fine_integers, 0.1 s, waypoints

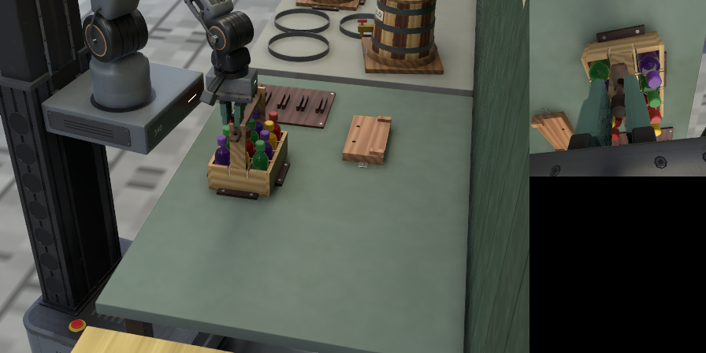R 415 -126 213, 0 0 -100, -99 -16 0, 15. Base. Camera 1018 -1358 993, -33 76 -56, 92 39 -1
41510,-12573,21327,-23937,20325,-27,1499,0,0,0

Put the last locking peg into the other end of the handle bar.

41504,-12135,19995,-23944,20332,3,992,3,1,-2
